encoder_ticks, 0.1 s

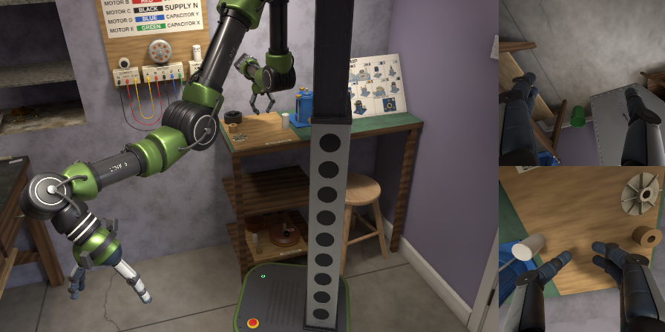R joints 57 -7 98 -39 -101 -78, 195 -520 109, -1 0 -100, 95 30 -1, 30, tips 0 -24 145, 12 23 147, -12 23 147. L joints 60 33 62 -37 -112 -69, 298 724 208, 0 0 -100, -100 0 0, 126, tips 0 75 145, 12 -74 147, -12 -74 147. Torso joints 817. Base. Camera -110 1235 806, 19 -85 -49, -98 -19 -5
2693,1964,3169,1599,898,1155,30,0,-24,145,12,23,147,-12,23,147,2733,2420,2750,1626,771,1261,126,0,75,145,12,-74,147,-12,-74,147,817,0,0,2048

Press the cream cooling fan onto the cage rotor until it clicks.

2559,1930,3166,1616,902,1214,30,0,-24,145,12,24,147,-12,23,147,2733,2420,2750,1626,771,1261,126,0,75,145,12,-74,147,-12,-74,147,817,0,0,2048
